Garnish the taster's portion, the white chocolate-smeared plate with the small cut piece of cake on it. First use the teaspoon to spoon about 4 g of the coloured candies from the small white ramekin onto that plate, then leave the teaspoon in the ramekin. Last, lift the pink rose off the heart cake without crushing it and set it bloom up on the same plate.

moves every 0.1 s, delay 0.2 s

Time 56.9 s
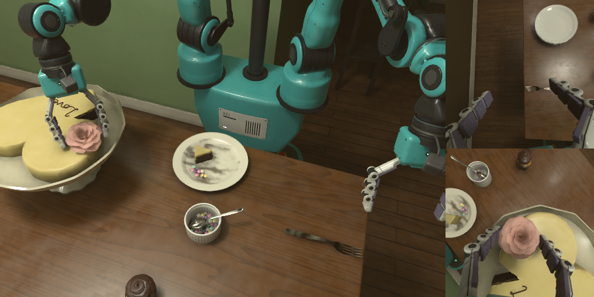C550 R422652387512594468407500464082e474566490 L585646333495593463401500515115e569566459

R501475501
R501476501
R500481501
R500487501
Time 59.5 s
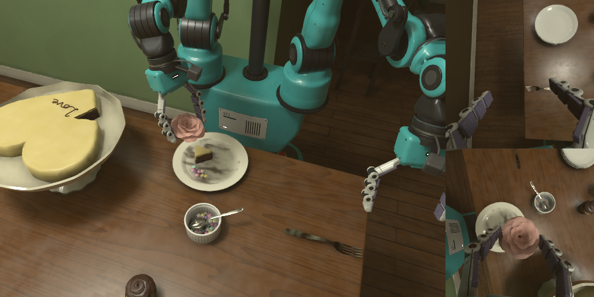C550 R482658397524594476431499427082e485566512 L585646333495593463401500515115e569566459

R534543507500492499500
R524543505
R516543504501496499500
R508540503
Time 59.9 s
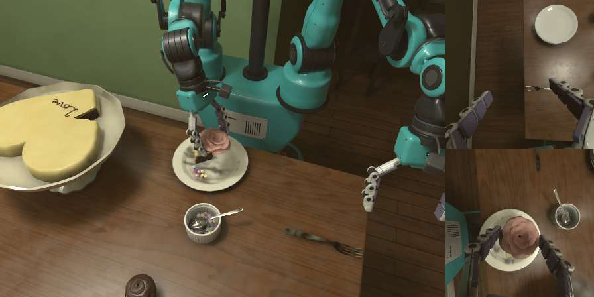C550 R497673400526594479440499420082e483565506 L585646332495593463401500515115e569566459

R504536502
R501530502
R500525502
R499518501
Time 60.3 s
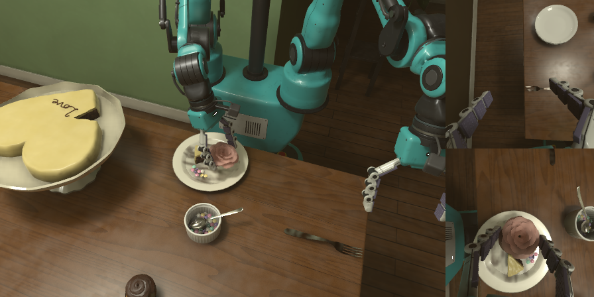C550 R502688401528594480442500418082e483565492 L585646332495593463401500515115e569566459

R499513501
R499508501
R499506501
hold
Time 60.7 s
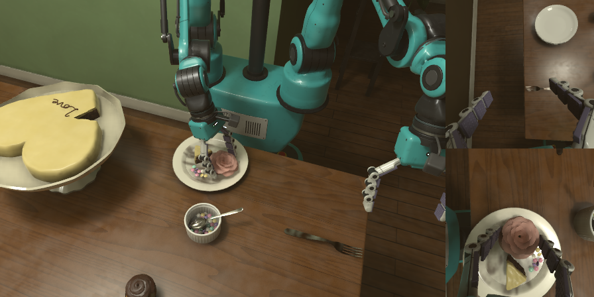C550 R502696401528594480443500418082e483567484 L585646332495593463401500515116e569566459

hold
R500499501
hold
hold
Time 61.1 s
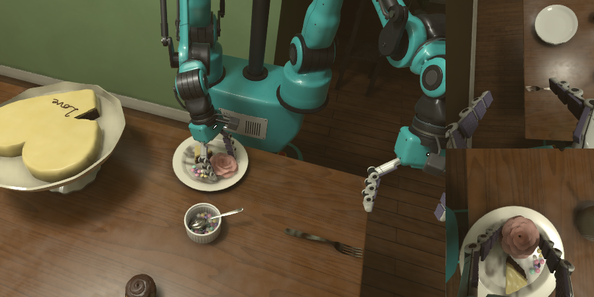C550 R501698401528594481443500418082e483567481 L585646332495593463401500515115e569566459

hold
hold
hold
R500499501499500500513
hold
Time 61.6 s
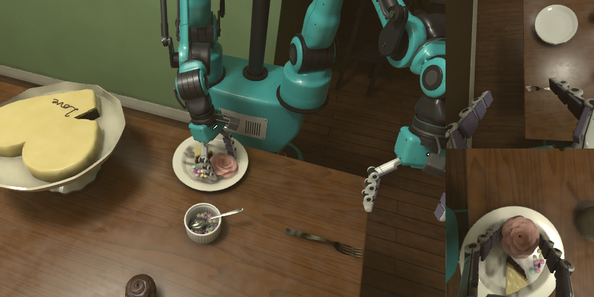C550 R502698401528594481443500418082e483567481 L585646332495593463401500515116e569566459

hold
hold
hold
hold
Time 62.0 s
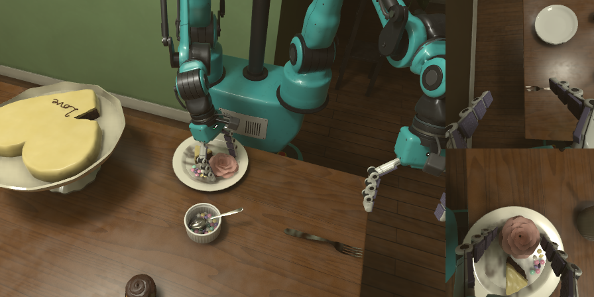C550 R502698401528594480443500418095e483567481 L585646332495593463401500515116e569566459

R499495501
R498490502
R497483503
R496476504
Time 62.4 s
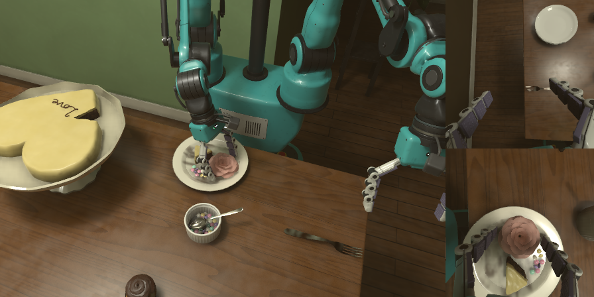C550 R502697401528594480443500418095e483567482 L585646332495593463401500515115e569566459

R494468505500500500503
R491460507
R488454509500500500510
R485448512
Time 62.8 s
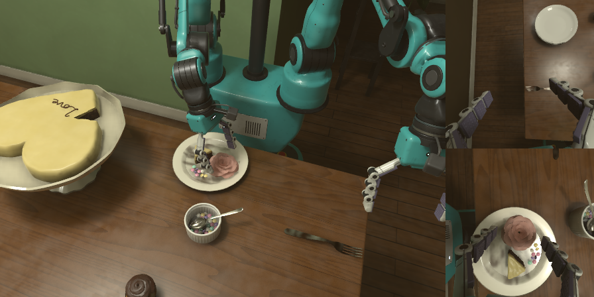C550 R500689402528594480443500418095e483566491 L585646332495593463401500515116e569566459

R483446513500500500507
R482446514
R483450513500500500504
R485458512
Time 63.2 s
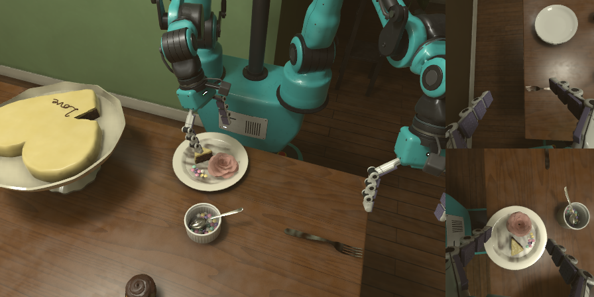C550 R495671406528594481443500418112e483565509 L585646332495593463401500515116e569566459

R489467509
R492477507
R495486504
hold
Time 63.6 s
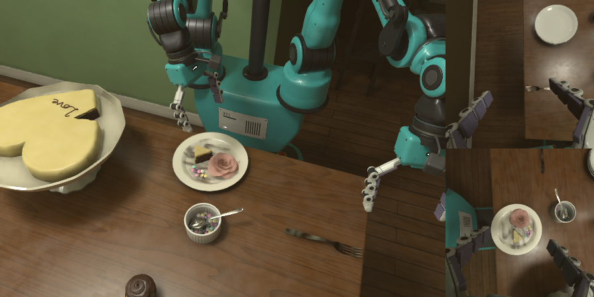C550 R490657409528594481443500418116e485567522 L585646332495593463401500515115e569566459

hold
hold
hold
hold
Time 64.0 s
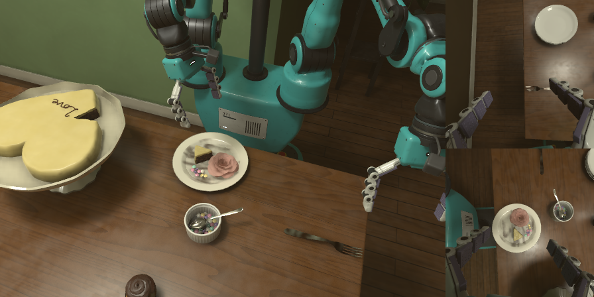C550 R489655410528594481443500418116e486568524 L585646332495593463401500515115e569566459

hold
hold
hold
hold
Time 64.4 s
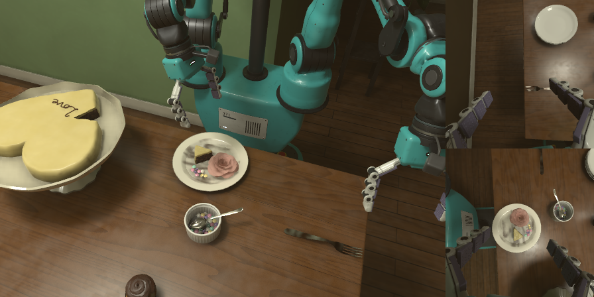C550 R489655410528594481443500418116e486568524 L585646332495593463401500515115e569566459

hold
hold
hold
hold
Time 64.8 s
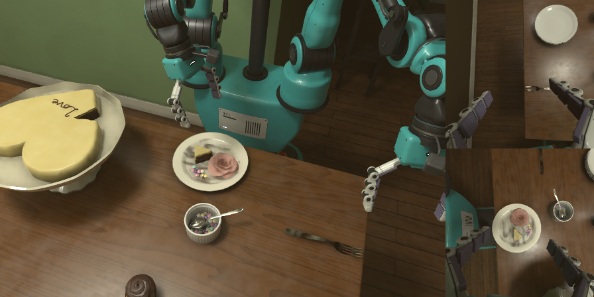C550 R489655410528594481443500418116e486568524 L585646332495593463401500515115e569566459

done
